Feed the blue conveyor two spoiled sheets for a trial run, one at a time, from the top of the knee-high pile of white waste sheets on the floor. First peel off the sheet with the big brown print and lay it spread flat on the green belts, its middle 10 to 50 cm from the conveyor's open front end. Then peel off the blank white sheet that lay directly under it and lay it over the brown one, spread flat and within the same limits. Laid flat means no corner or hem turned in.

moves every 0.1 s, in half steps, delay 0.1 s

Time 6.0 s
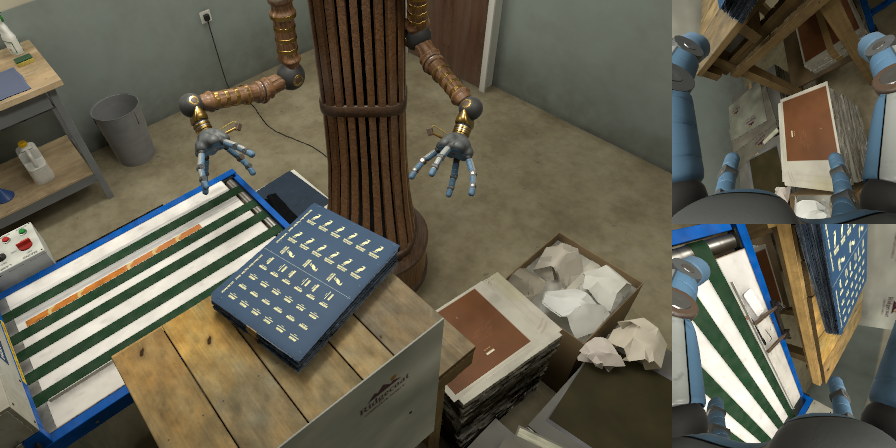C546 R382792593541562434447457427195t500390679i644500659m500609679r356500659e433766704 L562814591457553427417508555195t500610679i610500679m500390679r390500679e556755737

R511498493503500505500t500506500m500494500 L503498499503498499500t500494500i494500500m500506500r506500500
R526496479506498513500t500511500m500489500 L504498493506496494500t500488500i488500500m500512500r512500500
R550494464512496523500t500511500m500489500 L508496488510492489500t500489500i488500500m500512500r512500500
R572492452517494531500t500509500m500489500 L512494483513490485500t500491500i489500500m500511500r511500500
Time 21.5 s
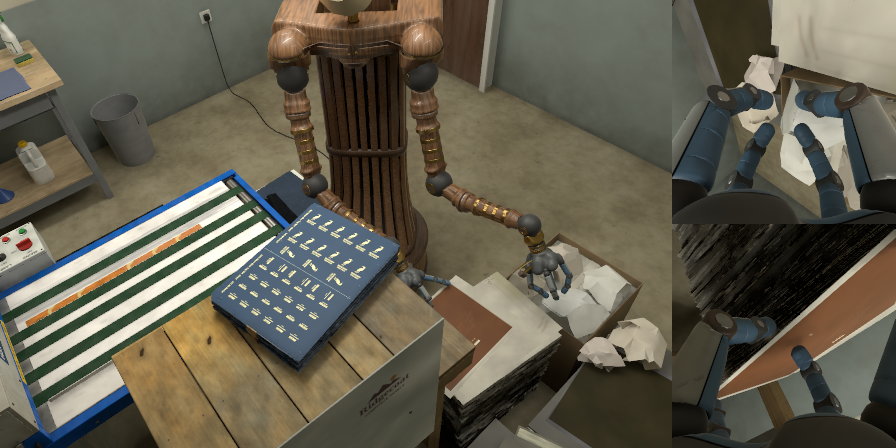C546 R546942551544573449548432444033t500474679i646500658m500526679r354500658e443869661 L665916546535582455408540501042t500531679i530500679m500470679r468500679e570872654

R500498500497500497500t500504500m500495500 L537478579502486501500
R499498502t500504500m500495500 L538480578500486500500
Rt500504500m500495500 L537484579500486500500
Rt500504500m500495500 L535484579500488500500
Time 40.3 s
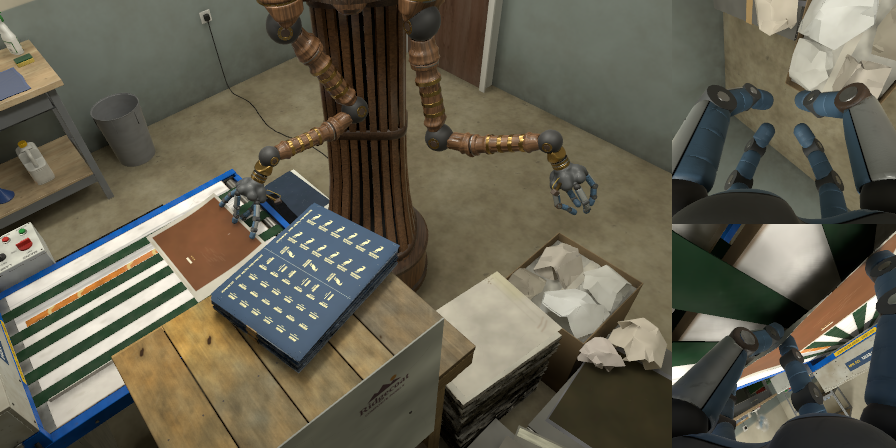C546 R369865613445571456445429456000t500486683i616500676m500504681r384500676e490813708 L689857594546582467412540475042t500531679i530500679m500470679r468500679e570825669

hold
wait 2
R499496502t500517490i502500499m500482490r498500499
R499492502t500500495i513500493m500502498r487500494
R499488502t500483497i519500489m500525500r481500489
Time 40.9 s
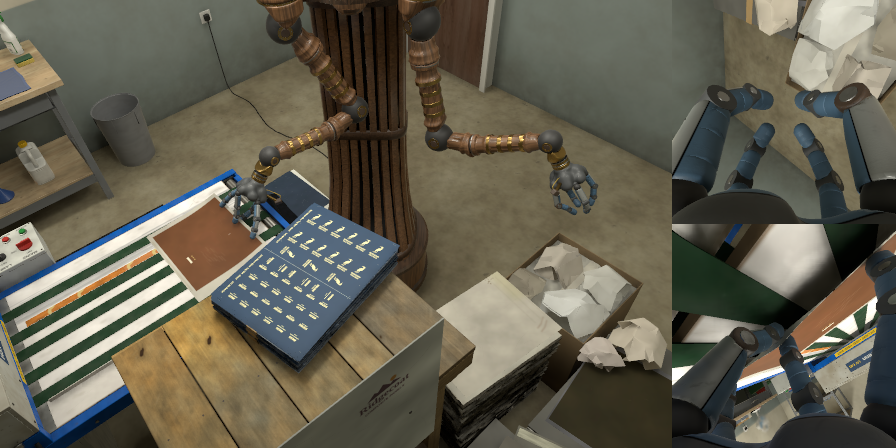C546 R369864614445571456444429456000t500486683i616500676m500504681r384500676e490813708 L689857594546582467412540475042t500531679i530500679m500470679r468500679e570825669

R501488504t500478498i523500485m501534498r478500486
R502490507t500477499i519500486m501535498r483500488
R506490508t500489499i513500491m500520499r488500491
R517490518m500507500r493500494
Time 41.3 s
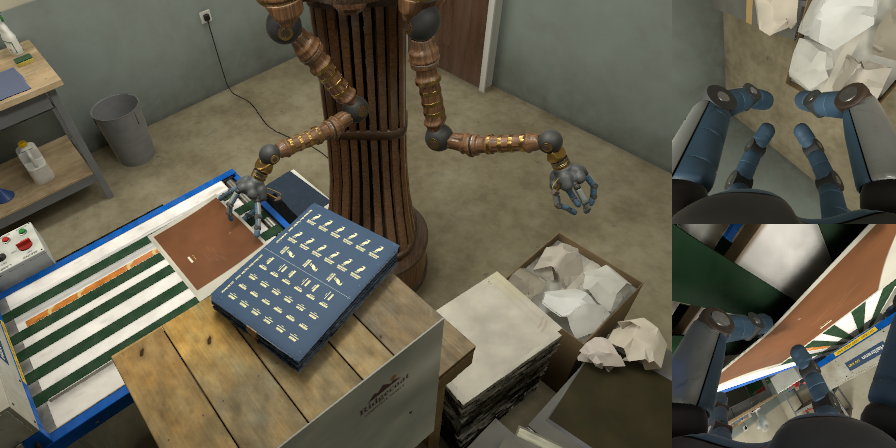C546 R370862614445571456444429456046t500465680i639500662m500531679r361500663e491813709 L689857594546582467412540475042t500531679i530500679m500470679r468500679e570825669

R531488527e544472506
R539462528501498498500e558462496
R536436518501494496500e549466484
R509430484501486492500e493506470
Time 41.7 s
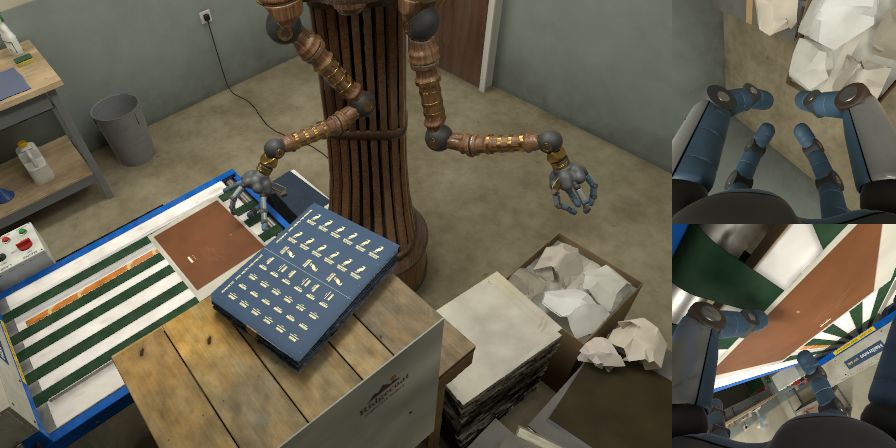C546 R376857619445571456444430456057t500462679i646500657m500538679r354500658e499807710 L689857594546582467412540475042t500531679i530500679m500470679r468500679e570825669

R481434448502480486500e425552459
R467440434503478484500e388570455
R470448436501478485500e381564459
R475452441500480487500e378556467
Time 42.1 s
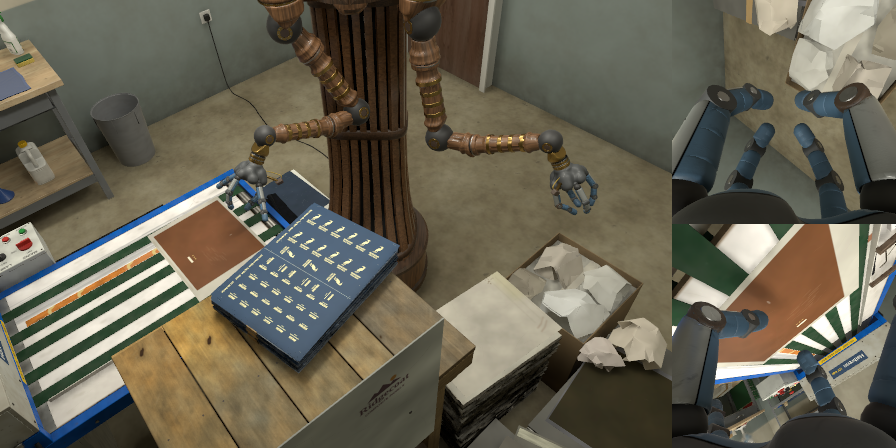C546 R376843610457576451445435448056t500462679i646500658m500538679r354500657e488814702 L689857594546582467412540475042t500531679i530500679m500470679r468500679e570825669

R481454443501480490500e370548472
R486456447501480490500e370540479
R491460451499482489500
R490462453499482489500
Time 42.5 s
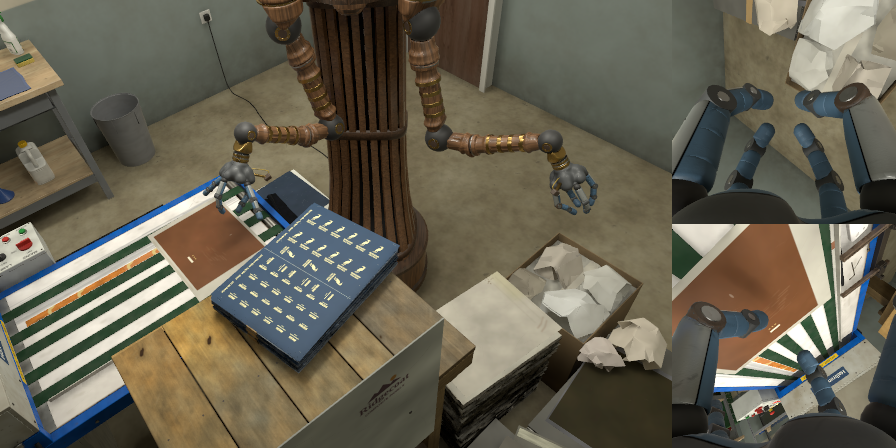C546 R372833597471579446448440439056t500462679i646500658m500538679r354500657e462825696 L689857594546583467412540475042t500531679i530500679m500470679r468500679e570825668

R493462451499482491500
R499460451499482491500
R509458453499482491500
R511456453499482491500e352486496
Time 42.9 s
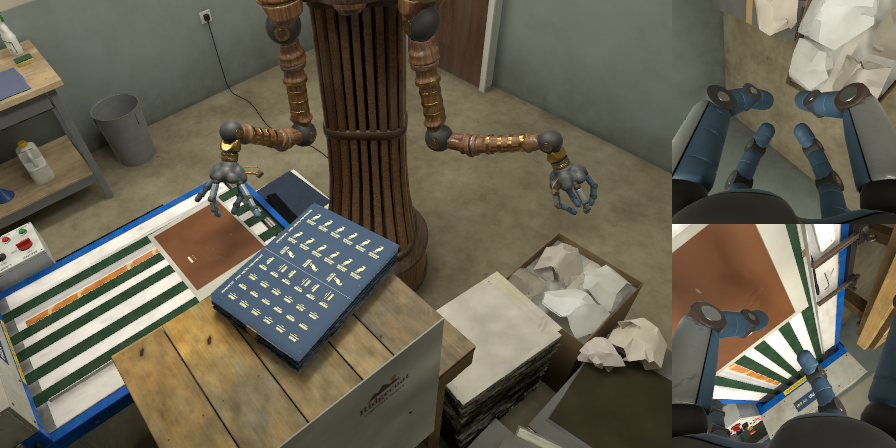C546 R372825586483581444452443433056t500462679i646500658m500538679r354500657e432828696 L689857594546582467412540475042t500531679i530500679m500470679r468500679e570825669

R521452448498480493500e354474490
R539440439496476492500
R562430432494474492500
R579428437493476496500
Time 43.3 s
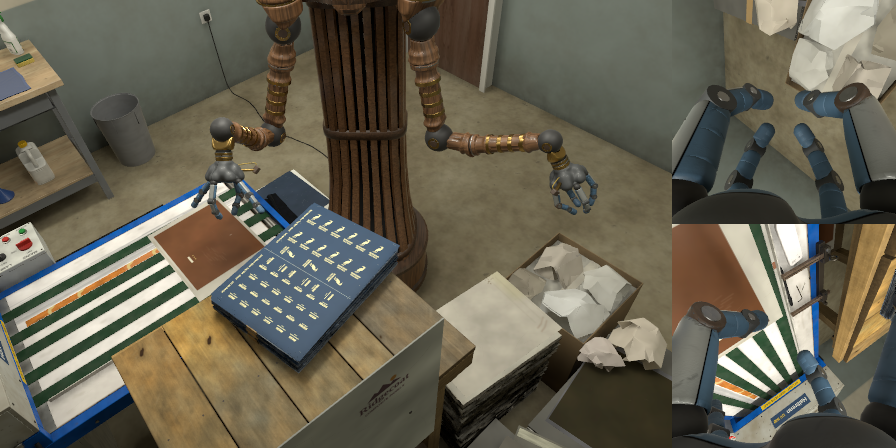C546 R378814574495581441459445427056t500462679i646500658m500538679r354500657e401823693 L689857594546582467412540475042t500531679i530500679m500470679r468500679e570825668

R593432446490478497500
R603436454490480499500e459470445
R607440461489482501500e468472443
R611446469491484501500e483476442
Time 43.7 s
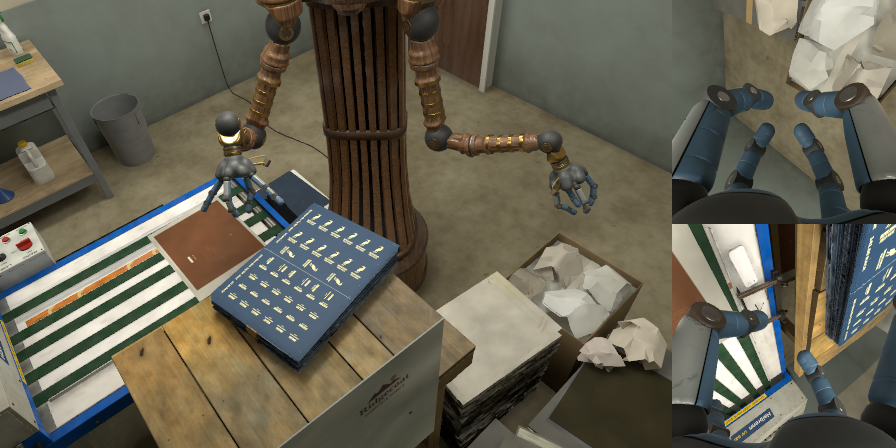C546 R398800561506578438470442424056t500462679i646500658m500538679r354500657e386815681 L689857594546582467412540475042t500531679i530500679m500470679r468500679e570825669

R615450476491484503500e495478439
R618456481491486503500e503478440
R620462487491486503500e509480440
R620466493490486505500e515480440
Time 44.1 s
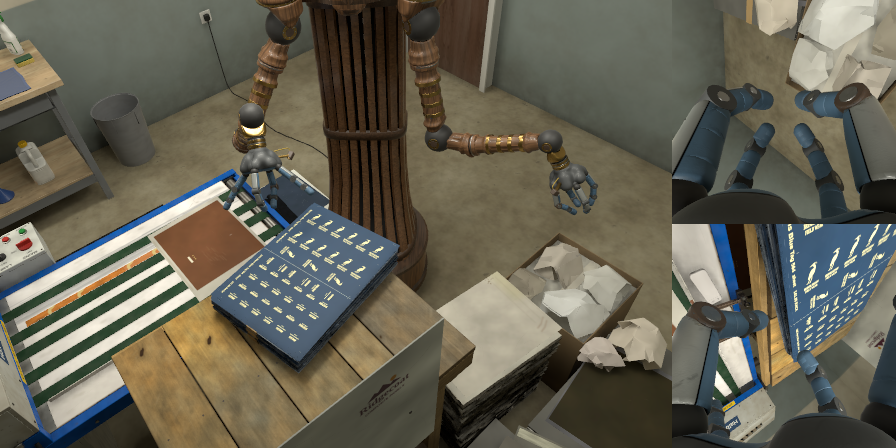C546 R423789554511575435480437425056t500462679i646500658m500538679r354500657e384809667 L689857594546582467412540475042t500531679i530500679m500470679r468500679e570825669

R623472498492488506500e520482439
R625480505492490506500e528482440
R624486513494490506500e536484442
R623494521495488509500e543486447
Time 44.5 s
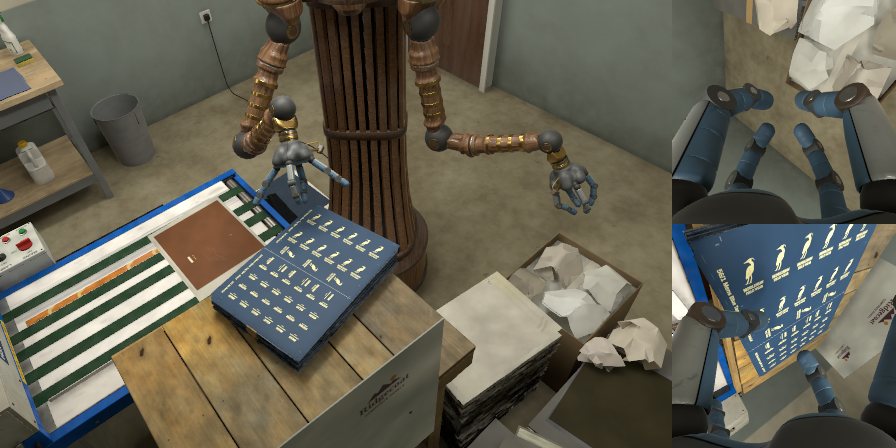C546 R451783552513572432490432427056t500462679i646500658m500538679r354500657e388805653 L689857594546582467412540475042t500531679i530500679m500470679r468500679e570825669

R624502526495490509500e548488450
R622514531496490507500e552492456
R619522537498490508500e555494459
R613530539499492508500e560494465
